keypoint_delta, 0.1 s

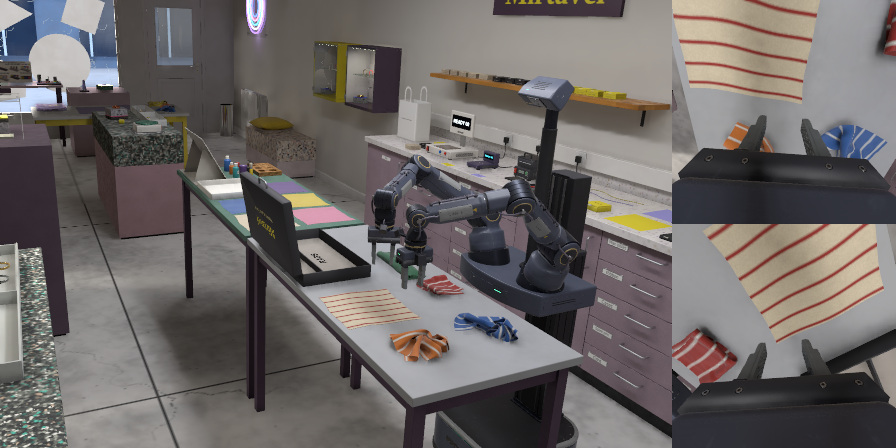R 193 797 2119, 1 100 0, -100 1 3, 50. L 275 794 1915, 0 100 1, 90 -1 44, 50. Base. Camera 1774, 1 30 95, 100 -4 0

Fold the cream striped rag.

R476502487497500512498498490 L472503501499501499499500499 B500500500
